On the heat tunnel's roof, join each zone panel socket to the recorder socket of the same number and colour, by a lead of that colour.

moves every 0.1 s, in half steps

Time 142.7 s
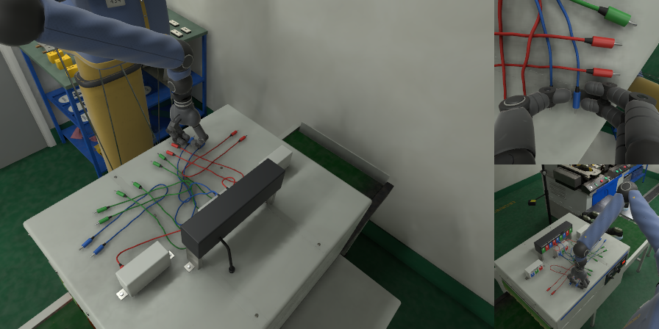C548 R468722468507600498411507544018t500480659i515522662m485518660e394579408

Ri500498500
hold
R500500504502500500500t500505500i500493499m500495500
R498500502510500496500i500493499
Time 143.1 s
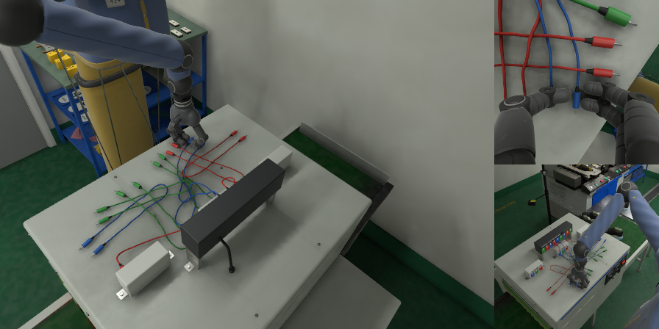C548 R468722468508600499411507544015t500481659i515519661m485518660e394579408

R494500500516500492500i500493499m500494500
R492500498514500492500t500503500i500494499m500494499
R494500500510500494500t500498500i500494499m500494499
R500498504506498496500i500495500m500500499
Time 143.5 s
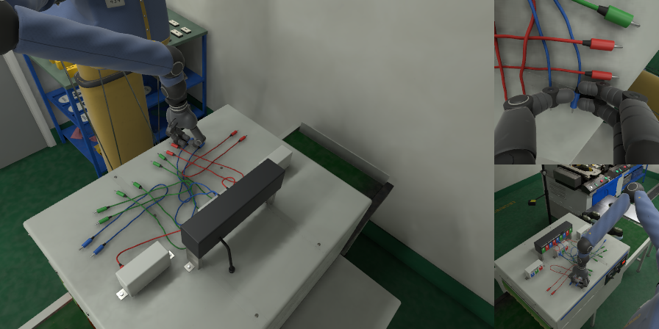C548 R467722468512599507411508545004t500485659i515511660m485512660e383583403

Ri500495500
Rt500504498i500498499m500497499
Rt500505498i500499498m500496499
Rt500506498i500499498m500495499
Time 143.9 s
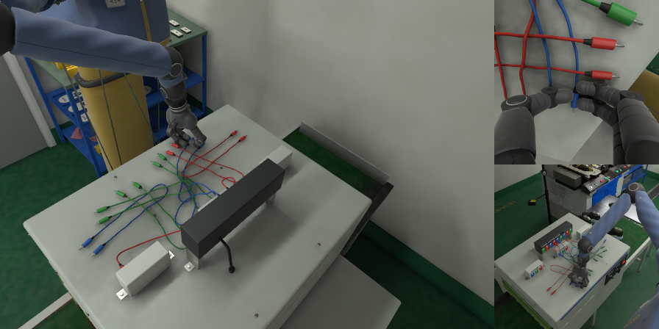C548 R468722468514599509411508544004t500484658i515508660m485511660e381584403

R498498502i500498498m500495498
Rt500506497i500497498
Ri500496498m500494497
Rt500507497
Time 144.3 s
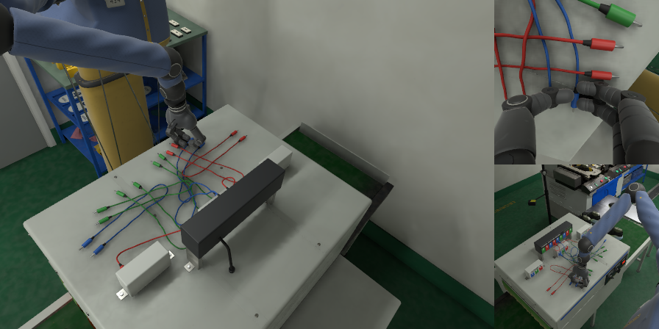C548 R468722468514599509411508544003t500484659i515509660m485511660e381584403

hold
Rt500508496i500495497m500493497
R500500504
hold
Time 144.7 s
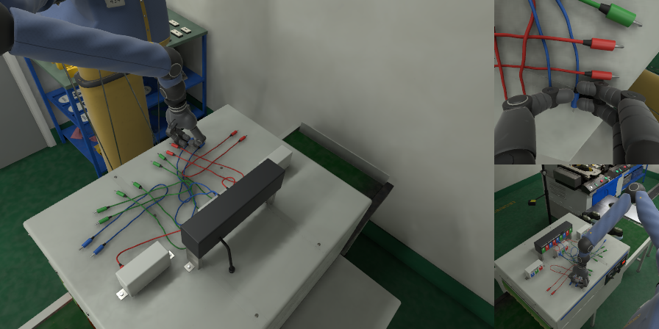C548 R468722468514599509411508544003t500485659i515509660m485511660e381584403

Rt500509495i500493497m500491496
hold
hold
R502490504t500511494i500492496m500490495
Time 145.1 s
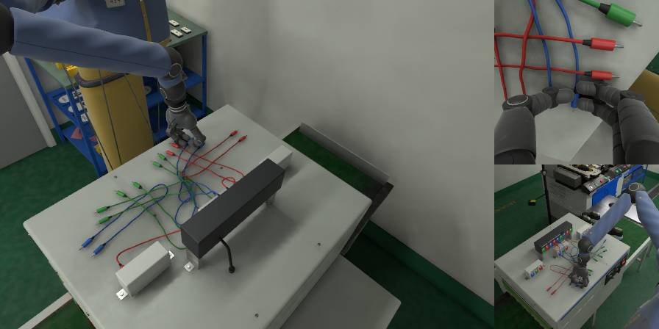C548 R468722468514599509411508544003t500484659i515509660m485511660e381584403

R502474502
R506450492498510500500t500512493i500491495m500489494e484468504
R515432476496524498500e478454507
R527428457494540498500t500513492i500490494m500488494e482456508
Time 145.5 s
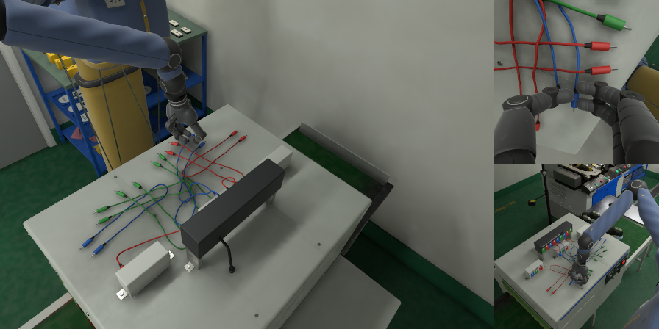C548 R469715466514599507413509549002t500485659i515508660m485511661e379577404

R534434439492556498500e488462508
R542444429490572500500e510466512
R548450423488582500500t500515491i500489493m500487493e528468515
R548456423488586502500e549470523
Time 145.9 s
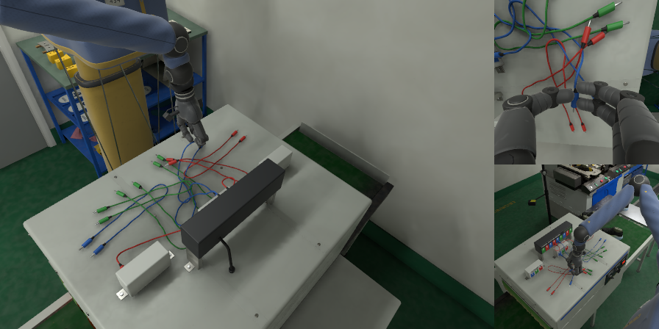C548 R477702450515599493449514585002t500485659i515508660m485511661e381569407

R546460425488586504500e563474526
R548462425488586506500t500516490i500488492m500486492e575480530
R550466425488588508500e583488532
R554474421488586510500e595488540
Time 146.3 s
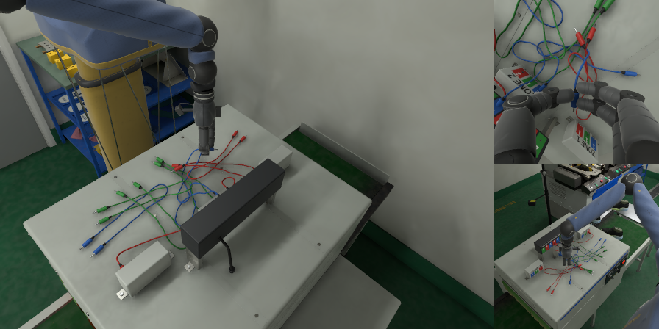C548 R487694433502598480508519598002t500485659i515508660m485511661e394564413

R560484418490582510500t500517489i500487492m500484491e607484551
R564498422492574510500e607502549
R566516432494562508500e609516551
R557524444494542506500t500518488i500486491m500483491e593520546
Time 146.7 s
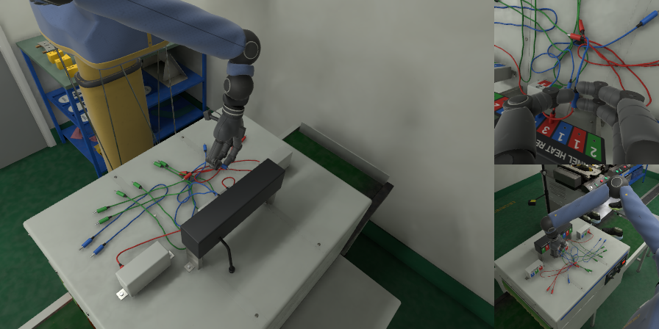C548 R500694416484597480555525580002t500485659i515508661m485511661e416564423

R547520457496522502500e567524530
R531514471498508500500t500519487i500485490m500482490e540526515
R518506482
R510500492t500520486i500484490m500482489
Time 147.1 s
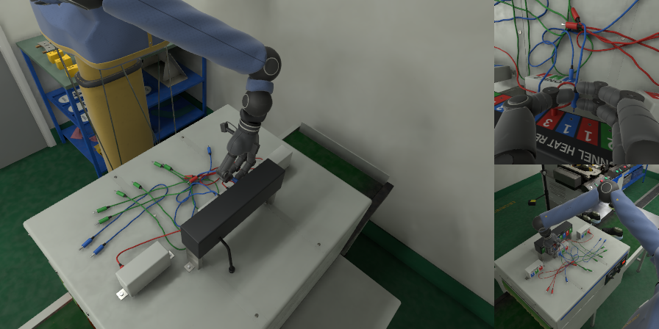C548 R508698408480596481563527573002t500485659i515508661m485511661e425567427

R506498498
R504500502498500500500
Rt500521486i500483489m500481489
R500498504
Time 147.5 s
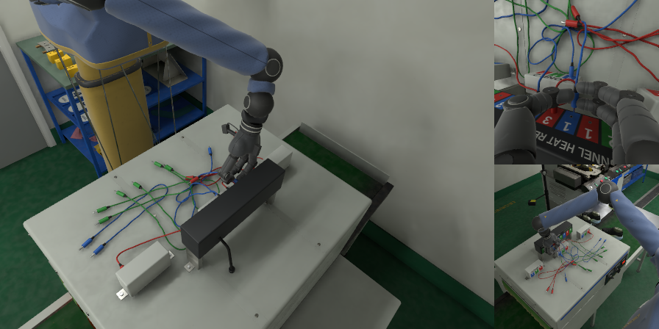C548 R509698408480596481563528573002t500485659i515508661m485511661e426567428

hold
hold
hold
hold
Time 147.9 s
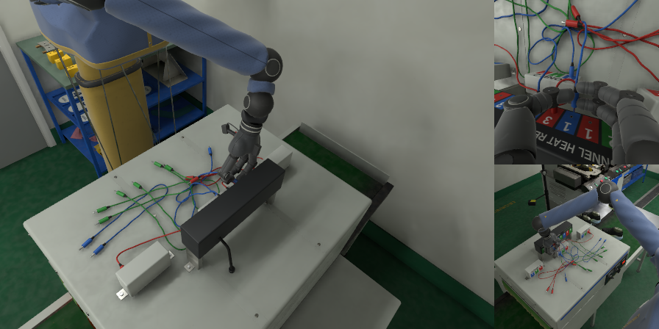C548 R508698408480596480563528573002t500485660i515508661m485511661e426567428

R498496502
hold
hold
R500496504
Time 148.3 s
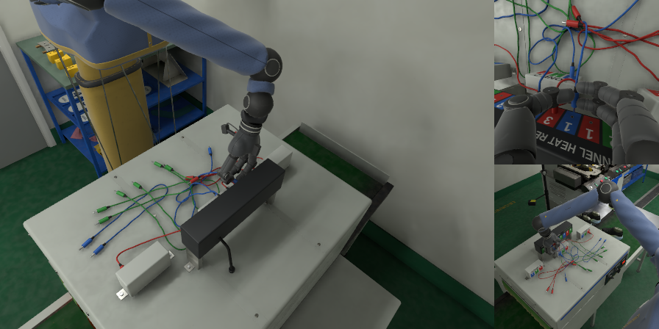C548 R508698407480596480563528573002t500485660i515508661m485511661e426567428

hold
hold
R504496500500502498500
R506498496498504498500
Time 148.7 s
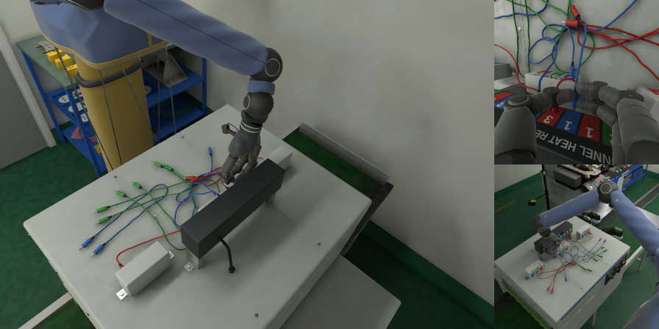C548 R509698407481596481564527572002t500485660i515508661m485511661e426567427

R506498494498504498500
R506498496
R508496496
R508498496
